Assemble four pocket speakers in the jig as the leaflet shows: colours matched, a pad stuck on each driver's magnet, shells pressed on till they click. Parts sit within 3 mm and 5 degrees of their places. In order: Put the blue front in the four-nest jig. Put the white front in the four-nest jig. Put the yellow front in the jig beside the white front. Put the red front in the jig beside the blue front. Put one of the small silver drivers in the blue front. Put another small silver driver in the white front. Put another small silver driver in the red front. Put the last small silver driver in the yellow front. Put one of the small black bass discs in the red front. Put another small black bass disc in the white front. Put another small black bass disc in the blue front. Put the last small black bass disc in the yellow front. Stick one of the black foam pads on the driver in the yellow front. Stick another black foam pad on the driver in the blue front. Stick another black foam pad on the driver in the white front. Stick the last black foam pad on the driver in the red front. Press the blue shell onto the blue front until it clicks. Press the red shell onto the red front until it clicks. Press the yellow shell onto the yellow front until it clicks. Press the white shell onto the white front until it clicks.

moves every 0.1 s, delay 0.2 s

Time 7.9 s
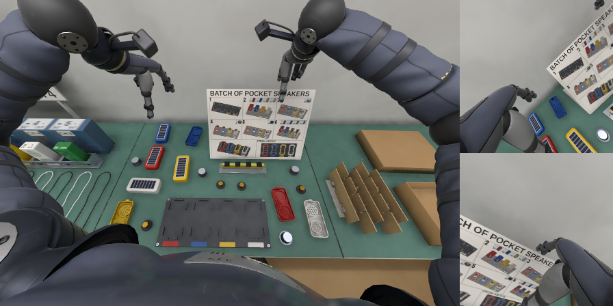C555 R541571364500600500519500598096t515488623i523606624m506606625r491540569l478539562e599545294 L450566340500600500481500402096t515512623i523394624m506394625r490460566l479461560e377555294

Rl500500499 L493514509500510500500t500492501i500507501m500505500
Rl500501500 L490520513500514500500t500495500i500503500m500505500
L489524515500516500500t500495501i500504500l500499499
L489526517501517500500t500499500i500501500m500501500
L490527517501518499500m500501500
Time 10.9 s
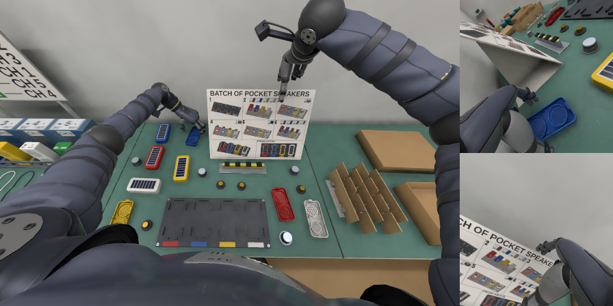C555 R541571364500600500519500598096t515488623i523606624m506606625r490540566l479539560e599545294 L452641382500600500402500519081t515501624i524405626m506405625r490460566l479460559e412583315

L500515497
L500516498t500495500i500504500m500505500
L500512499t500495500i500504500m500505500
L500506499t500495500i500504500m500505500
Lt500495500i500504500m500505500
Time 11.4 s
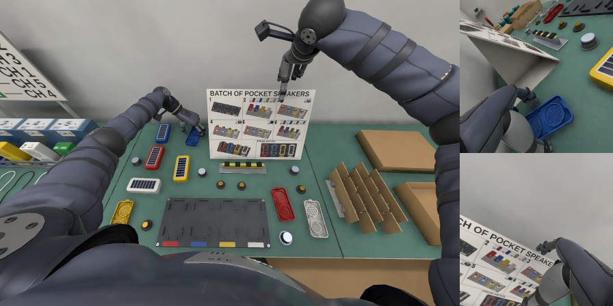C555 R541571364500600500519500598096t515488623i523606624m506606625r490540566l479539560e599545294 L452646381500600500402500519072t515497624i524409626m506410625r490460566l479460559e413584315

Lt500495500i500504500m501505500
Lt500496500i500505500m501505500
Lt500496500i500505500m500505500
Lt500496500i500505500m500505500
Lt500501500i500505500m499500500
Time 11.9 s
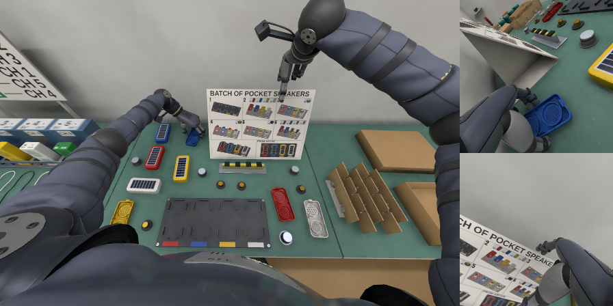C555 R541571364500600500519500598096t515488623i523606624m506606625r490540566l479539560e599545294 L452647381500600500402500519057t515489624i524416625m507418625r490460566l479460559e413585315

Li500505500m500499500
Lt500495500i500501500m500503499
Lt501485499i499504500m500507499r500499498l500500498
Lt501476497i499508499m500511498r500500497
Lt501477497i499510499m500511498r500500497l501500497
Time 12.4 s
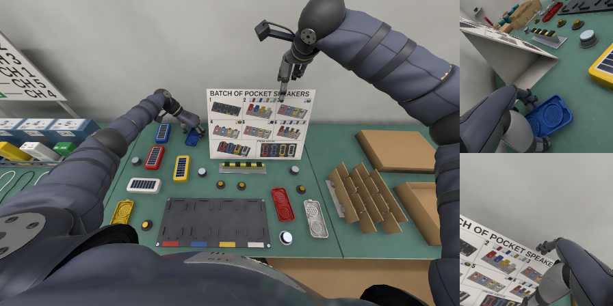C555 R541571364500600500519500598096t515488623i523606624m506606625r490540566l479539560e599545294 L452647381500600500402500519054t515489624i524420626m506420625r490460565l478460559e413585315

L500498500t501477496i499512498m500512497r500500497
L500497500m500513497r500500497l501499498
Lr500500497l501499498
Lr500500497l500500498
Ll500500498
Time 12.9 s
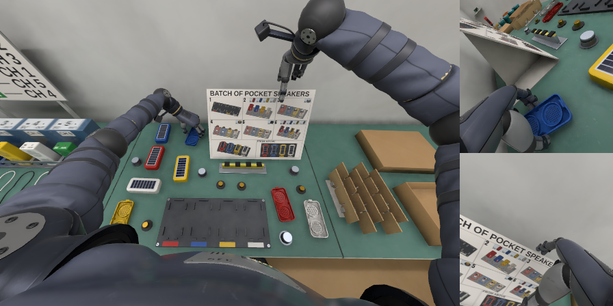C555 R541571364500600500519500598096t515488623i523606624m506606625r490540566l479539560e599545294 L452646381500600500402500519052t515488624i523420625m507420625r490460561l479460555e413585315

Lm499512498r500499497l500500498
hold
R500497500 L501497500l500499498e499495501
R500492500e500492500 L501492500e499490501
R500486499e500486500 L500486500r499499499e500485500
R500481499e500482500 L500481499e500481500
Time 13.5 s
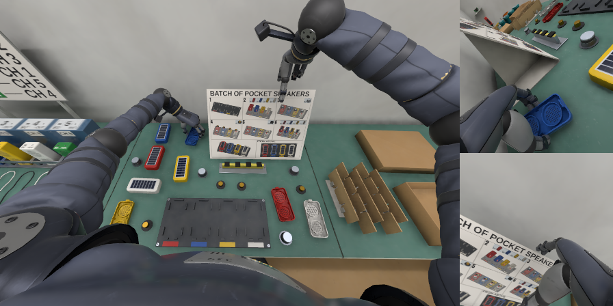C555 R541571364500600500519500598096t515488623i523606624m506606625r490540566l479539560e599545294 L453646381500600500402500519052t515488624i523420625m506420626r490459557l479459552e413584315

R500477499e500478500 L500477499e499478500
R500474500e499476500 L500473500m500512497r500498499e498477500
R500474500e499477500 L500474500e498478500
R500479500e500480500 L500479500e500480500
R500481500e500480500 L500481500e501481500
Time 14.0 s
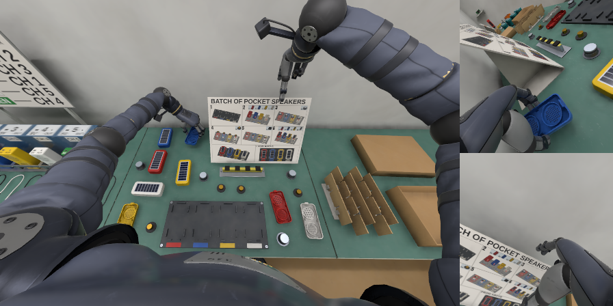C555 R541570364500600500519500598096t515488623i523606624m506606625r490540566l479539560e599545294 L452645381500600500402500519052t515488624i523420625m506420625r490458556l478459551e412584315

R501480500e500480500 L500480500e500480500
R501480500e500480500 L500480500e500480500
R500481499e500481500 L500481499e500481500
R500480499e500480500 L500481499e500480500
R500479500e500479500 L500479500e500479500
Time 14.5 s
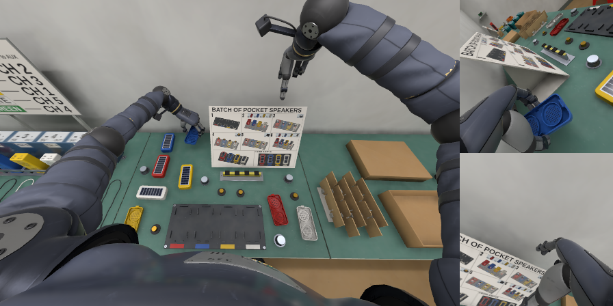C555 R541569364500600500519500598096t515488623i523606624m506606625r490540566l479539560e599543294 L452644382500600500402500519052t515488624i523420625m506420625r490457556l478459551e412582315

R500479500e500479500 L500478500e500479500
R500479500e500479500 L500479500e500479500
R500479500e500480500 L500480500e500480500
R500482500e500482500 L500481500e501481500
R500480499e500480500 L500480500e500480500
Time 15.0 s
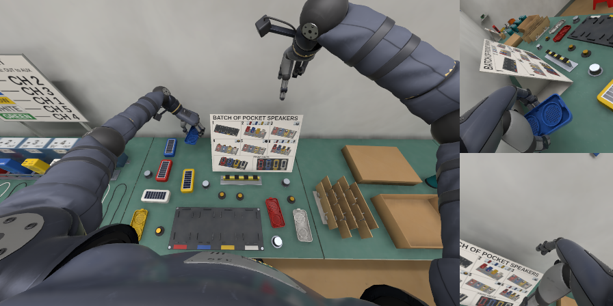C555 R541569364500600500519500598096t515488623i523606624m506606625r490540566l479539560e599544294 L452644381500600500402500519052t515488624i523420625m506420625r490457556l478459551e412583315

R500481499e500480500 L500481499e500481500
R500480500e500480500 L500480499e500480500
R500480500e500480500 L501480499e501479500
R500483500e501481500 L501482500e502479501
R500488499e501486500 L500488500e503484500
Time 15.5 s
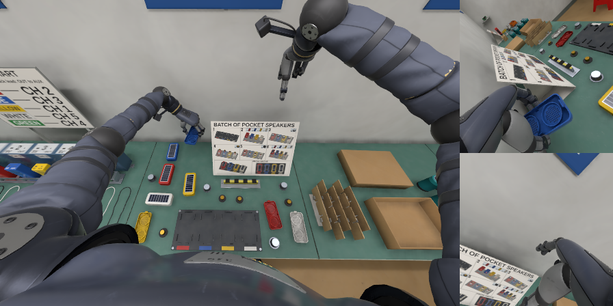C555 R541569364500600500519500598096t515488623i523606624m506606625r490540566l479539560e599544294 L452645381500600500402500519052t515488624i523420625m506420625r490457556l478459551e412584315

R500494500e500491500 L500494500
R500498500e500497500 L500498500
hold
hold
hold
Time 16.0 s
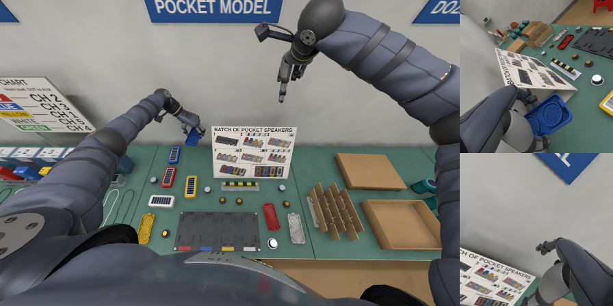C555 R540571364500600500519500598096t515488623i523606624m506606625r490540566l479539560e599545294 L453647381500600500402500519052t515488624i523420625m506420625r490457556l478459551e413584315

L492505494500495501500
L484513487500491501500
L476520479500486500500t500477496i500510499
L473523475500483499500
L475523473500481499500
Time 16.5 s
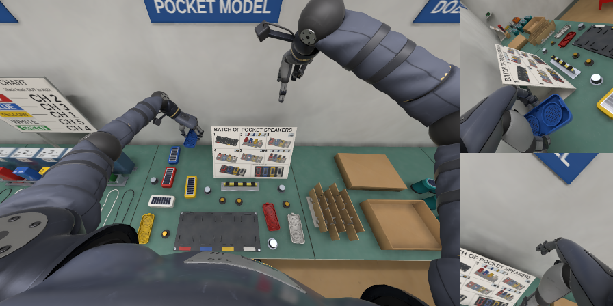C555 R540571364500600500519500598096t515488623i523606624m506606625r490540566l479539560e599545294 L449649379499600500401499512052t515488624i523420625m506420625r490457556l478459551e407586311

L481521474500481500500
L486518476501481500500
R502500500 L489516477501481500500
L491515477500481500500e476492475
L493514477500480500500
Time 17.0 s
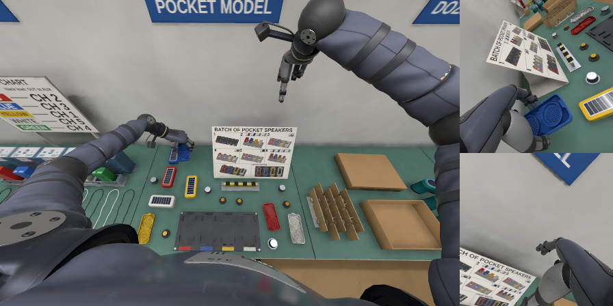C555 R540571364500600500519500598096t515488623i523606624m506606625r490540566l479539560e599545294 L437662364499600500403499474052t515488624i524420625m506420625r490457556l478459551e386590289

L495512477500480500500
L497511477500481500500
L499510478500481500500
L500510478500481499500
L502509479500481499500
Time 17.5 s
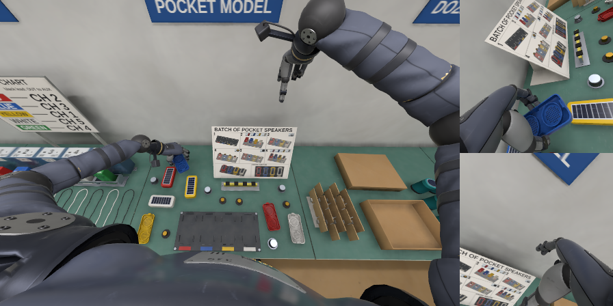C555 R541571364500600500519500598096t515488623i523606624m506606625r490540566l479539560e600545294 L434668353499600500417499444052t515488624i524420625m506420625r490457556l478459551e378585280

L503509479500481500500
L504508480500480500500
L504507480500480500500
L505506480500480500500t502477497
L506506480500480500500
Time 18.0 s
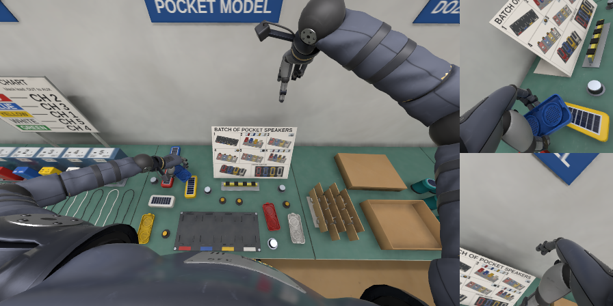C555 R541571364500600500519500598096t515488623i523606624m506606625r490540566l479539560e599545294 L435673342500600500442500419052t515488624i524420625m506420625r490457556l478459551e374585271

L506506481501480500500
L507506481501481501500
L508505480500481501500
L508505481500481500500
L509505481500480500500
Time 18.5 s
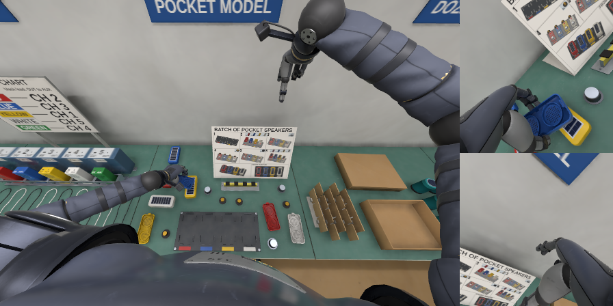C555 R541571364500600500519500598096t515488623i523606624m506606625r490540566l479539560e599545294 L438677331500600500475500403052t515488624i524420625m506420625r490457556l478459551e377597258

L510504481500480500500
L511503481500481501500
L511504481500481501500
L511504480500481500500
L512503481500481500500
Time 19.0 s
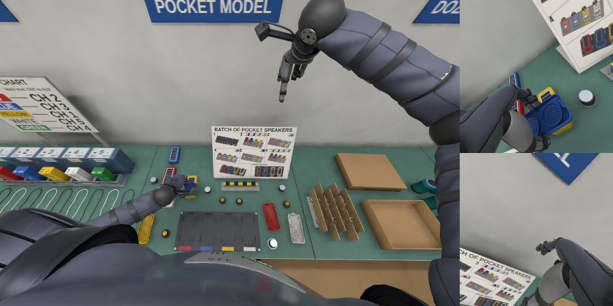C555 R541571364500600500519500598096t515488623i523606624m506606625r490540566l479539560e599545294 L443679321500600500512500401052t515488624i524420625m506420625r490457556l478459551e387610245

L512503481500481500500e528519483
L513503481500481500500e529518484
L513503481500481501500e531516484
L513503481500481501500
L513502482500481500500
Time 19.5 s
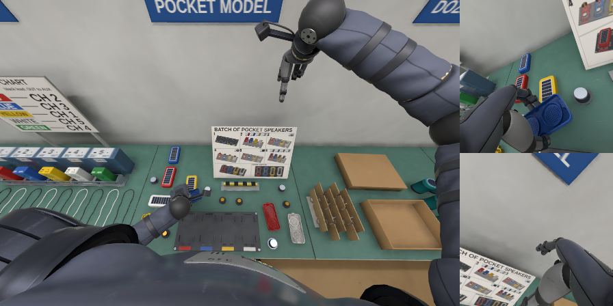C555 R541571364500600500519500598096t515488623i523606624m506606625r490540566l479539560e599545294 L450681309500600501550500413052t515488624i524420625m506420625r490457556l478459551e405622232

L514502482500481500500
L514502482499481500500
L515502482499481500500
L515501482500480500500e532507490
L515501482500480500500e531505491
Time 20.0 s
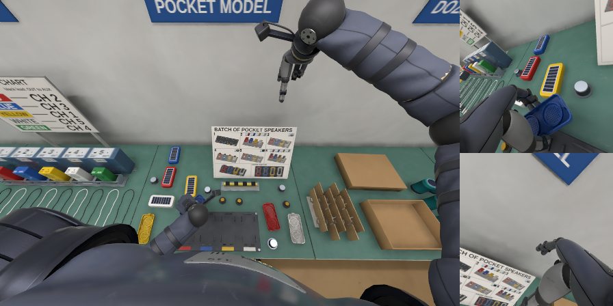C555 R541571364500600500519500598096t515488623i523606624m506606625r490540566l479539560e599545294 L457682299500600500577500437052t515488624i524420625m506420625r490457556l478459551e423628224

L515501482500481501500e532503491
L515501482500481501500e532501491
L515501482500481500500e531500492
L515501482500481500500e525501497
L516504482500481500500e519502502
